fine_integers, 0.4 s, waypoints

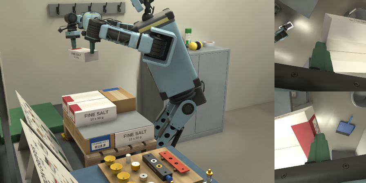R 607 -231 1070, -7 9 -99, 72 -68 -11, 0. L 461 -107 1073, 8 -7 -99, 73 -68 11, 0. Base. Camera 95 1877 1453, 4 -95 -31, -100 -3 -1
60746,-23116,106967,-27841,-12031,448,0,46142,-10737,107317,27900,12188,761,0,0,0,0

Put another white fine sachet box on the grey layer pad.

60246,-22207,107183,-27529,-12085,604,0,46776,-11003,107613,27563,12102,894,23,1232,3106,1273
